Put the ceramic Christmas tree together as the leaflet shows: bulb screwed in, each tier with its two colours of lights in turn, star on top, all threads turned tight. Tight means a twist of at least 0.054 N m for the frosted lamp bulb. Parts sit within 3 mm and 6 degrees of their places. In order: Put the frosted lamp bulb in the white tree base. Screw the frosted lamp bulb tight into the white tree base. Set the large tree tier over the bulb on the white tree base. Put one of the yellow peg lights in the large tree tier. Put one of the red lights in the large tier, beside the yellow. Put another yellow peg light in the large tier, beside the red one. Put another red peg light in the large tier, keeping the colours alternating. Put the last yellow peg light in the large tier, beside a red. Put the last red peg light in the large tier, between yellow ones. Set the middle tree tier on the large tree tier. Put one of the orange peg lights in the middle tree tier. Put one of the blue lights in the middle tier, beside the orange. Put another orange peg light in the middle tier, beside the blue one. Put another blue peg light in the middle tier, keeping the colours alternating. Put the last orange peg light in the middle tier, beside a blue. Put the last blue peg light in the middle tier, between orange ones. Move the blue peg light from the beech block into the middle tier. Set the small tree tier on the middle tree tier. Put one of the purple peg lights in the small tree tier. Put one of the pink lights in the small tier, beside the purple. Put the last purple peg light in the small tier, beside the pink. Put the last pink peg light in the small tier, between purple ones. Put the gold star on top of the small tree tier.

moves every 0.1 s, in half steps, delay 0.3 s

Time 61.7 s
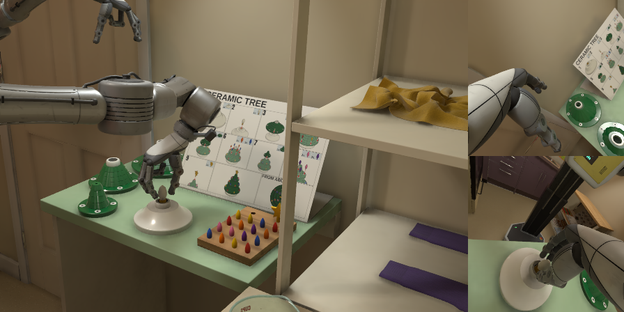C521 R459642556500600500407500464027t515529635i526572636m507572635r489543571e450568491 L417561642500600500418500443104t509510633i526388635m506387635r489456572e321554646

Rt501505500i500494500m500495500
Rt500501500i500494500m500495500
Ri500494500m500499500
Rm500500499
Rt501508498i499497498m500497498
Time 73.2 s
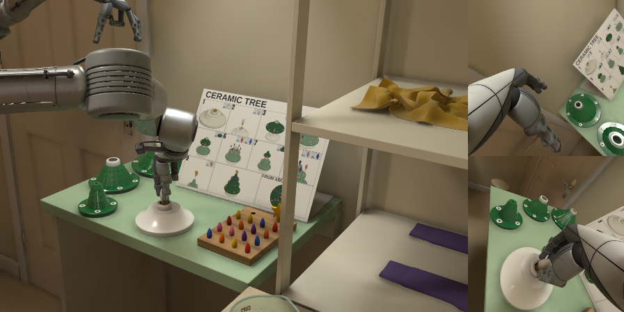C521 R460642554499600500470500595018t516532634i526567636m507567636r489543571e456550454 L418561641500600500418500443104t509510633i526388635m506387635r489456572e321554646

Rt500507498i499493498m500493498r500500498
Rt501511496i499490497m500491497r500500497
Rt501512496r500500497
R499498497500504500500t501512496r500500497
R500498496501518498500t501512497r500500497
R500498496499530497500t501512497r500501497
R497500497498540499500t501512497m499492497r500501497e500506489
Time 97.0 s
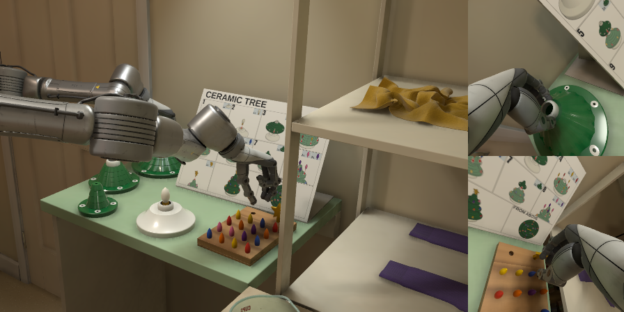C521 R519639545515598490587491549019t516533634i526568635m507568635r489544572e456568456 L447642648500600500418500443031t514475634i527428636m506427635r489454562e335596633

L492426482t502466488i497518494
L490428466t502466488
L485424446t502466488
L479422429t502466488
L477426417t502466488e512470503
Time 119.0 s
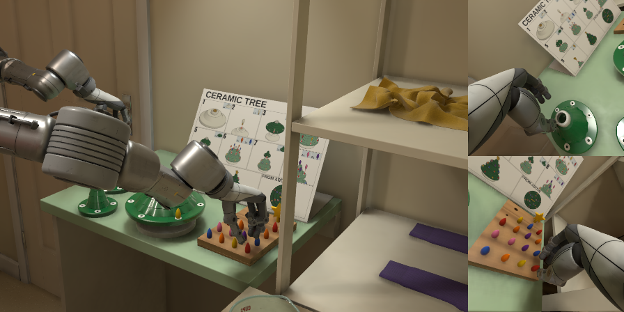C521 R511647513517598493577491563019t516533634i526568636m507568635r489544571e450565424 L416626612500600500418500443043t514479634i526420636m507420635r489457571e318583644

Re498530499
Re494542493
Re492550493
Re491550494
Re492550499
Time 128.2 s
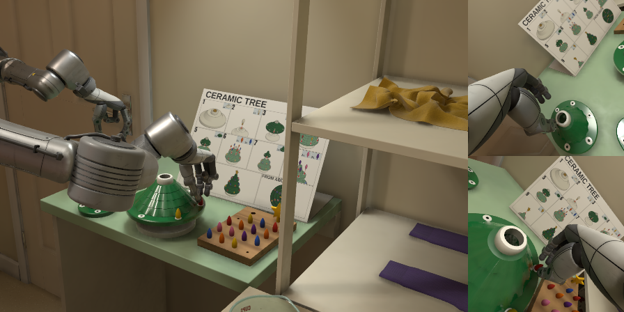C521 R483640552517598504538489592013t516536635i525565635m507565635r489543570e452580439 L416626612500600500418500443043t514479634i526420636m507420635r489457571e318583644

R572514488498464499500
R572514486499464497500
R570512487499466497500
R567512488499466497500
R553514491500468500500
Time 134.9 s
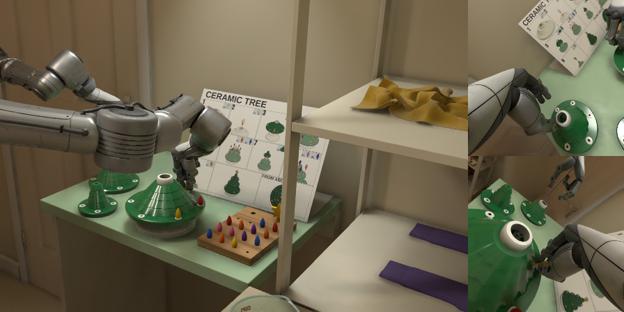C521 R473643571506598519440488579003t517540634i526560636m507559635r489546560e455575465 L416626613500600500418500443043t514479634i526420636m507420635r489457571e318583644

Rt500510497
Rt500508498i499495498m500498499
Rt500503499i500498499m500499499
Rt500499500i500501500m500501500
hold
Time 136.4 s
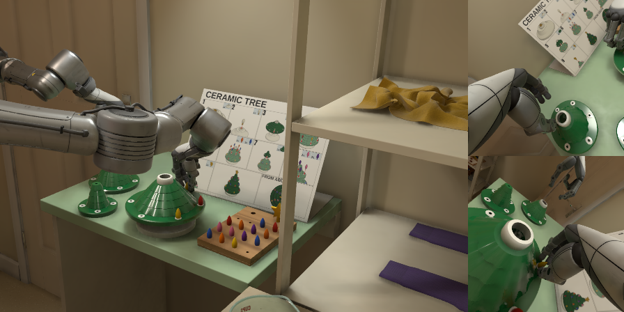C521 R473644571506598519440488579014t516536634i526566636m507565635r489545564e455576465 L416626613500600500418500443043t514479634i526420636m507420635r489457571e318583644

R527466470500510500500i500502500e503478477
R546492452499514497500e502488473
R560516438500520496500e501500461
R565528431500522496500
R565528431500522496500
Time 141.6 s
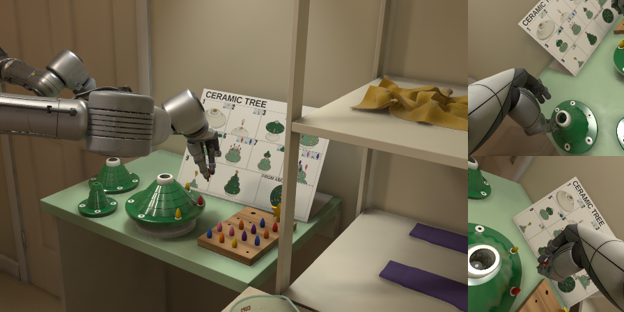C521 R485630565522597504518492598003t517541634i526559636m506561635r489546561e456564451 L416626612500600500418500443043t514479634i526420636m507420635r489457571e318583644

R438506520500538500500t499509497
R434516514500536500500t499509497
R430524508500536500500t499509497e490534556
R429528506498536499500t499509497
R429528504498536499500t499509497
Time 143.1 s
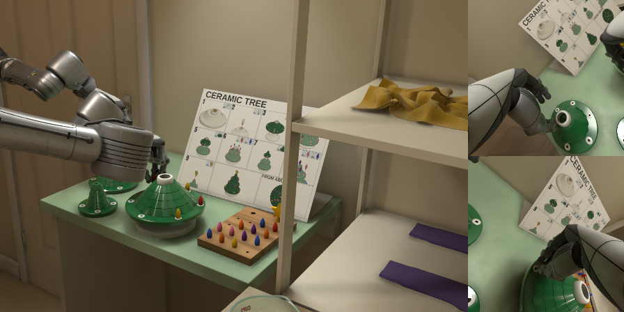C521 R450640574519597489579491561004t517540635i526559636m506561635r489546561e450587479 L416626613500600500418500443043t514479634i526420636m507420635r489457571e318583644

Rt498507498
R500500496t498507498
Rt498507498
R499498497t498507498
Rt498507498
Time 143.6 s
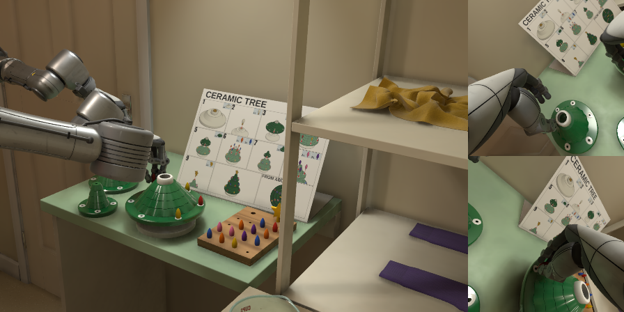C521 R450640574519597489578491561004t517540634i526559636m506561635r489546562e450587479 L416626613500600500418500443043t514479634i526420636m507420635r489457571e318583644

R499498497t498507498
R502500496502500501500t498507498
R502502496t498507498
R502506496502500501500t498507498
R499508497t498507498
R499506497t498507498
R499506497t498507498
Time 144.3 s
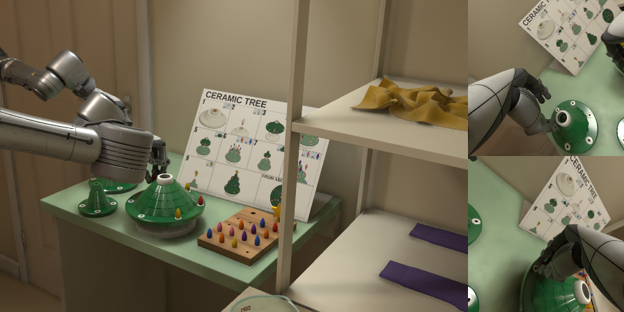C521 R450640574519598490578491561004t517540634i526559636m506561635r489546562e450587478 L416626613500600500418500443043t514479634i526420636m507420635r489457571e318583644

R499506497t498507498
R498506499t498507498
R498506499t498507498
R499506497t498507498e499500502
R499502497t498507498e501496503
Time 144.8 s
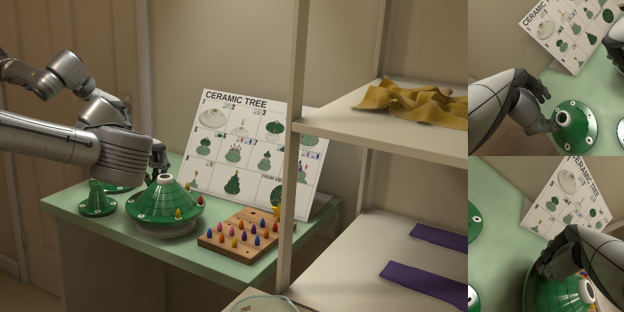C521 R450642573519598490578491561004t517540635i526559636m506561635r489546562e450588478 L416626613500600500418500443043t514479634i526420636m507420635r489457571e318583644

Rt498507498
Rt498507498
Rt498507498
Rt499503499i500498499m500499499
Rt500500499i500499500m500499500
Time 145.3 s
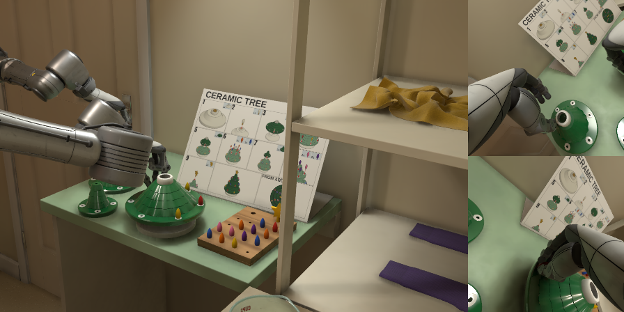C521 R450644574519598490578491561004t517540635i526559636m506561635r489546562e450588478 L416626613500600500418500443043t514479634i526420636m507420635r489457571e318583644

Rt500499500i500501500m500501500
hold
Rt500499500i500502500m500502500
Rt500499500
Rt499497500i499504500m500504500
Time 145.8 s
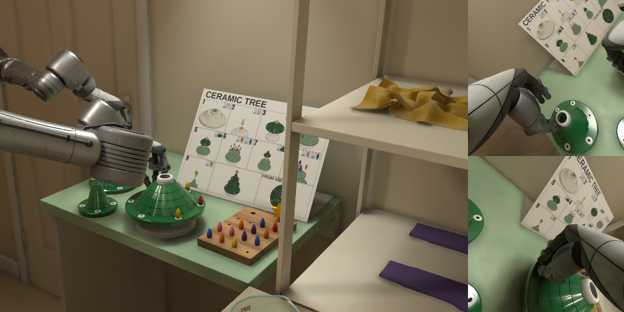C521 R450644574519598490578491561006t517539634i526560636m506562636r489546562e450588478 L416626613500600500418500443043t514479634i526420636m507420635r489457571e318583644

hold
Rt500499500i500504500m500501500r500498504
Rr500499506
R499488497r500499506
R499470497r500499505
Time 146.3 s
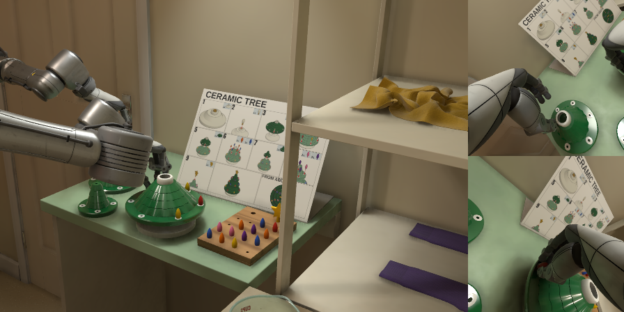C521 R450644574519598490578491561013t516536635i525564636m506566635r489546562e450588478 L416626613500600500418500443043t514479634i526420636m507420635r489457571e318583644

R502448496t500498500i500502499m501502500
R504434491t500497500i500503499m501503500
R517428479r500500501e515456480
R535432460500496500500i500501500e518452456
R552444441500494500500e518458428
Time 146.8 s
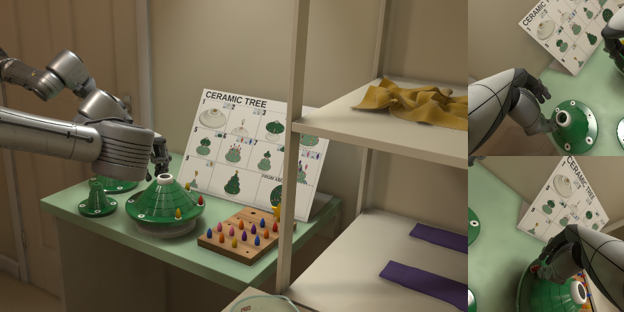C521 R451636573519598490578491561015t516535635i526566635m507566635r489543570e451585478 L416626613500600500418500443043t514479634i526420636m507420635r489457571e318583644

R563462429500492500500e515460415
R572478423498492499500
R573490422498494499500
R573502422500494500500
R572514423500492500500
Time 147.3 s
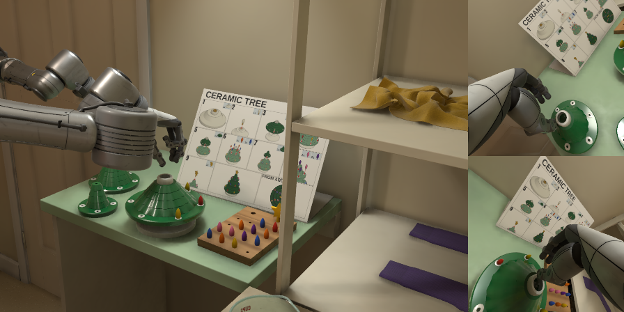C521 R464622560520598491575491565019t516533634i526568635m507568636r489544571e455574462 L416626613500600500418500443043t514479634i526420636m507420635r489457571e318583644

R569528425500492500500e487492419
R563542429500492500500
R562552432501494498500
R560558436501494498500
R559560435500492500500
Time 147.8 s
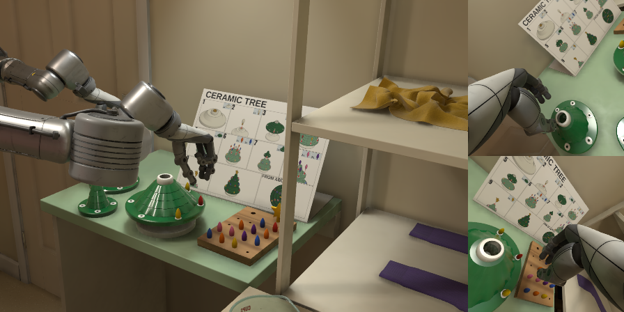C521 R484626539520598492570491571019t516533634i526568635m507568636r489544571e454570437 L416626612500600500418500443043t514479634i526420636m507420635r489457571e318583644

R556558436500494500500
R544550449501496498500e491510479
R528538468501496498500e495510491
R513522484
R502508494
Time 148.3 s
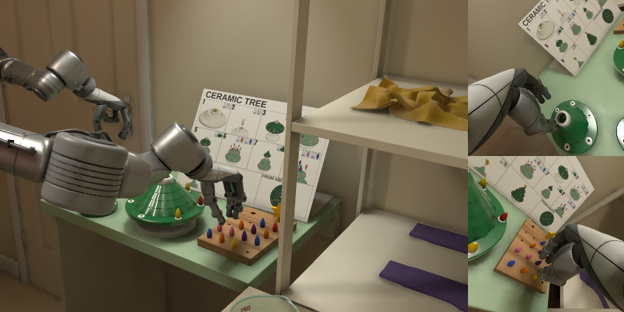C521 R501642521521597492566492575019t516533634i526568635m507568636r489544571e449573423 L416626612500600500418500443043t514479634i526420636m507420635r489457571e318583644

hold
hold
hold
hold
hold
R495496502
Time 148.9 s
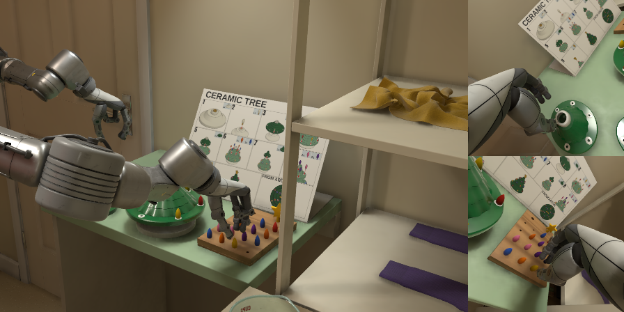C521 R504647518522597493565491576019t516533634i526568635m507568636r489544571e448575421 L416626612500600500418500443043t514479634i526420636m507420635r489457571e318583644

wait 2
R497498501
hold
R498500499
R500512500
R502526501
R500532500
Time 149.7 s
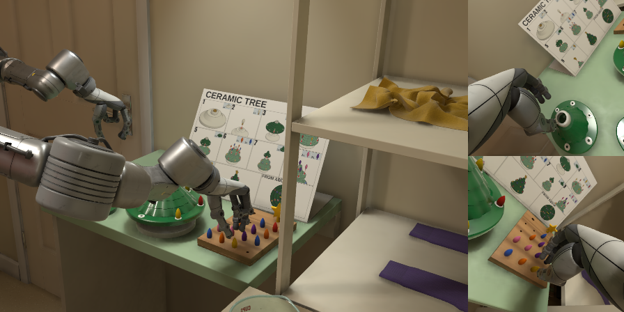C521 R503647519522597493565491576019t516533634i526568635m507568636r489544571e448575422 L416626612500600500418500443043t514479634i526420636m507420635r489457571e318583644

R499532497
R496518498500500500500
R498504499
hold
Rt500503500i500499500m500498500
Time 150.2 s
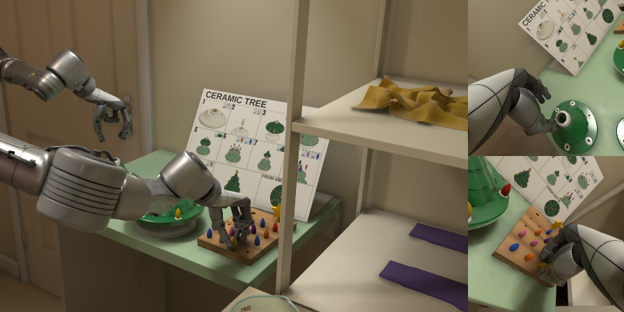C521 R504654519521597493565491576019t516533634i526568635m507568636r489544571e448579423 L416626612500600500418500443043t514479634i526420636m507420635r489457571e318583644

Rt501506500i500496500m500494500
Ri500496500
Rt501506500i500495500m500494500
Rt501505500i500495500m500494500
Ri500495500m500494500
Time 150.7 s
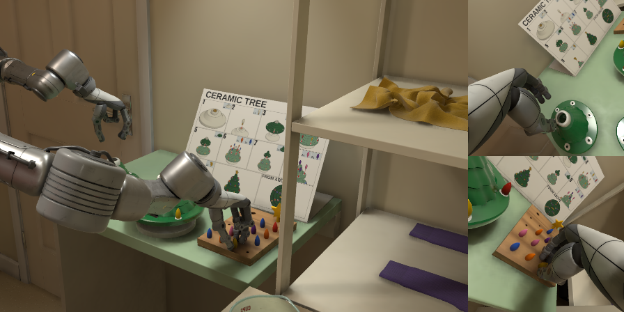C521 R504654519521597493565491576012t516536635i526566635m507564636r489544571e448580423 L416626612500600500418500443043t514479634i526420636m507420635r489457571e318583644

Rt500503499i500499500m500498499
Rt501507498i499499499m499497498r500500499
Rt501512496i499497498m499496497r500500497
Rt501512496i499496498
Rt501512497i499495499m500495498r500500497
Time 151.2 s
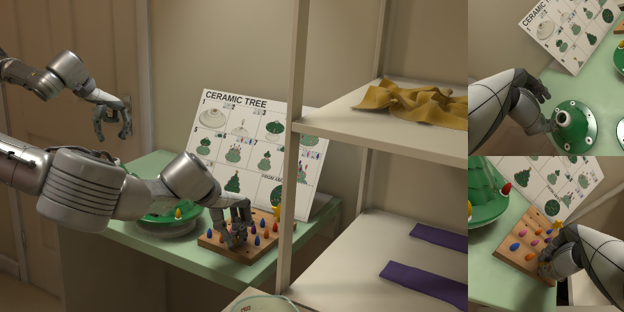C521 R504654519521597493565491576006t516538635i526561636m507560636r489544571e448580423 L416626612500600500418500443043t514479634i526420636m507420635r489457571e318583644

Rt501511497r500500497
Rt501510497m500496498r500500497
Rt501510496i499495498r500500497
Rt501511496r500501497
Rt501511496r500501497
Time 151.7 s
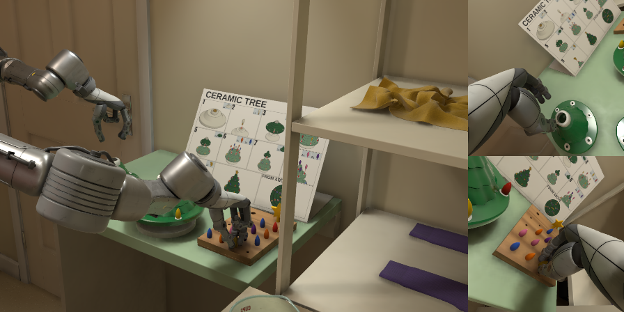C521 R504654518521597493565491576004t517540635i526562636m507559635r489544566e448580423 L416626612500600500418500443043t514479634i526420636m507420635r489457571e318583644

R496492500t500508498i499497499m500498499
R496484500t500509498i499496499r500501498
R498470499t500508498r500501499
R496460500500498500500t500507498r500501500
R473458504500492500500t500507498
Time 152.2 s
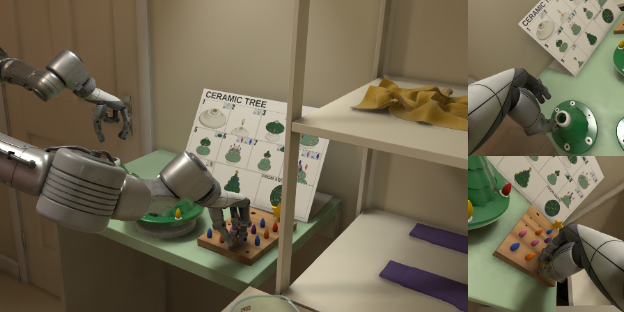C521 R504653519521597493565491576004t517540635i526562635m507559635r489545562e448580423 L416626612500600500418500443043t514479634i526420636m507420635r489457571e318583644

R448462505500484500500t500507498r500500501
R427462509500478500500t500508497
R411462512500472500500t500509497i499495498m500496499
R403462515499470502500t500510497r500501499e497466486
R404464517499470502500t500510497i499494498e499466491
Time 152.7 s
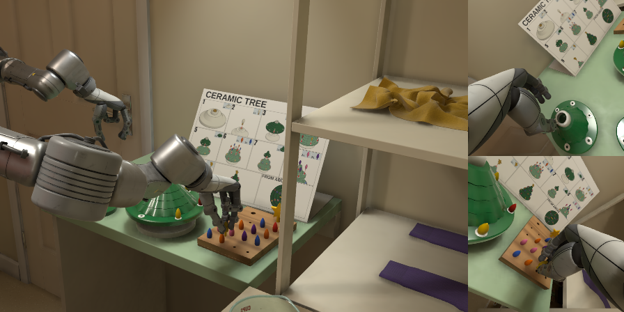C521 R497644519522597495558491581004t517540635i526562636m507559635r489546562e447574419 L416626612500600500418500443043t514479634i526420636m507420635r489457571e318583644

R406468524499468502500t500510497r500501498
R407472533499468502500t500510497
R411478544499468502500t500510497
R414482553499466502500t500510497
R419488562499468502500t500509497i499495498
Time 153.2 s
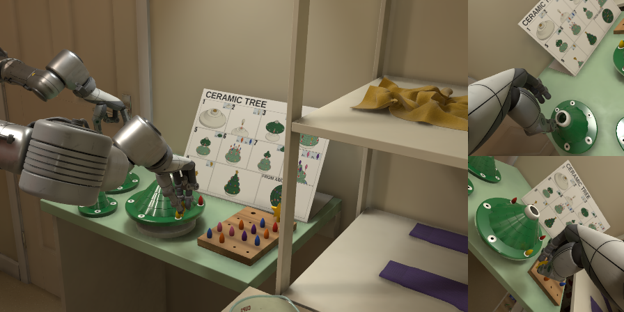C521 R471635525523597501533491594004t517540635i526562635m507559636r489547561e446566415 L416626612500600500418500443043t514479634i526420636m507420635r489457571e319583644

R425494569502470501500t500510497
R430496571502470501500t500509497e523506570
R435500571499470502500t499508498i499496499m499497499r500499501
R445514562499474502500t500509497m499497498
R458530546502480501500t500510497i499495498m500496498
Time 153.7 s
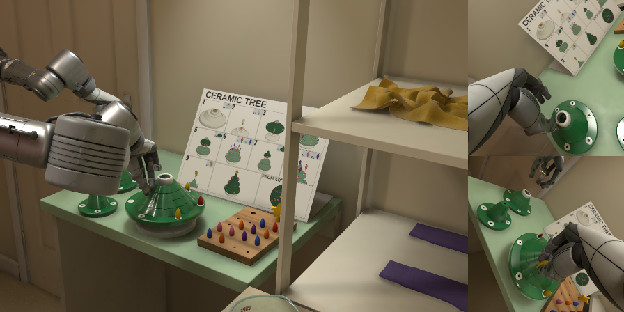C521 R450632542522597508504491600004t517540635i526561635m507559636r489547560e450567425 L416626612500600500418500443043t514479634i526420636m507420635r489457571e319583644

R473534524t500510497i498494498m500496498r500501500
R489532506t499510497r500501499
R496518498500500500500t499507498i499495498m500498499
Rt499507498r500499501
Rt499507498
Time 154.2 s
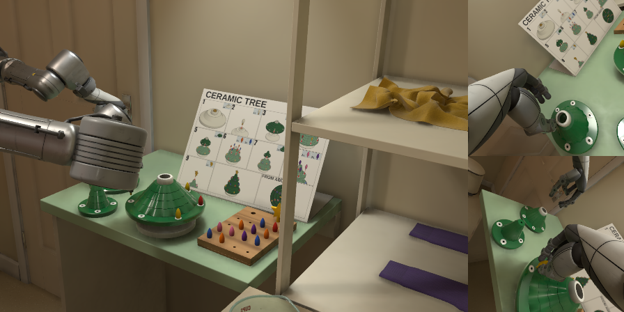C521 R439638554519597511486492599003t517541635i526562635m507559635r489546561e454572440 L416626613500600500418500443043t514479634i526420636m507420635r489457571e318583644

Rt499507498
Rt499507498r500500501
Rt499507498
R499500497t499507498
Rt499507498
Rt499507498
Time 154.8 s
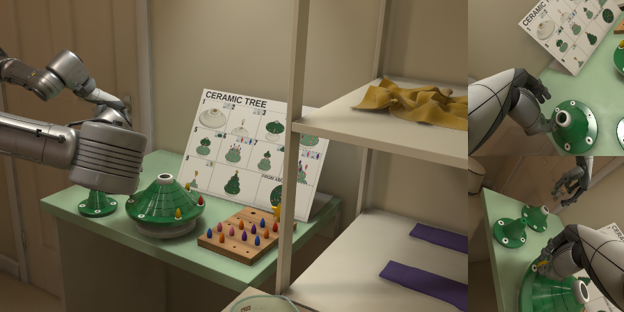C521 R439640554519597511486492599004t517540635i526561635m507559635r489546562e453574440 L416626613500600500418500443043t514479634i526420636m507420635r489457571e318583644

Rt499508498
Rt499508498
Rt499508498
R499498497504500502500t499507498
R499500497509500504500t499507498
R499502497511500505500t499507498
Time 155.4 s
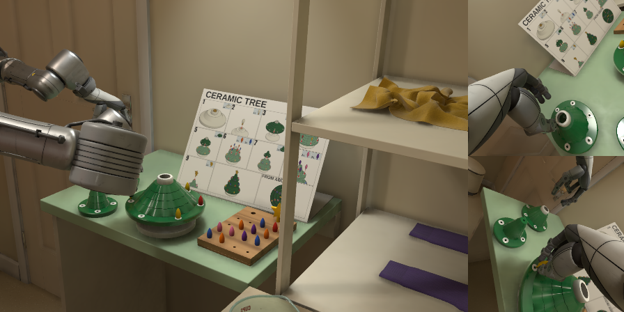C521 R439640554519597511486492599004t517540635i526561635m507559635r489546562e453575440 L416626613500600500418500443043t514479634i526420636m507420635r489457571e318583644

R499506497t499507498
R499506497t499507498
R498506499t499508498
R498508499t499508498
R498508499t499508498
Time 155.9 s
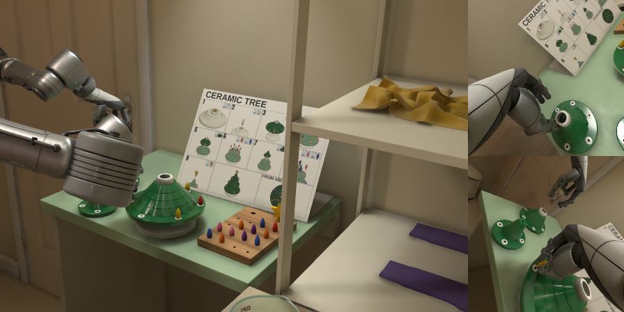C521 R439641554517597517486486598004t517540635i526561635m507559635r489546562e452578437 L416626612500600500418500443043t514479634i526420636m507420635r489457571e318583644

R498506499t499507497
R498506499t499507497
R496504498t499507497
Rt499508498
Rt499508498
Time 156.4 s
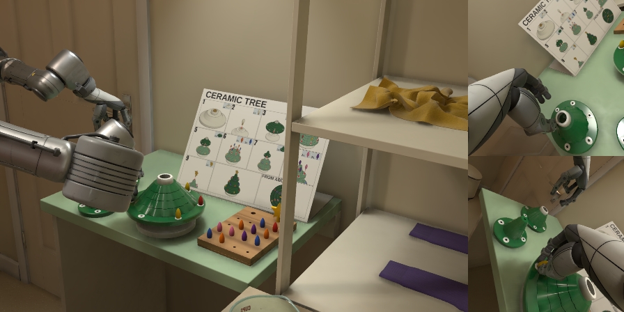C521 R439643554517597517486486598004t517540635i526562635m507559635r489546562e452580437 L416626612500600500418500443043t514479634i526420636m507420635r489457571e318583644

Rt499508498
Rt499508498
Rt499504499i499498500m500499500
Rt500500499i500499500m500499500
Rt500499500i500501500m500501500
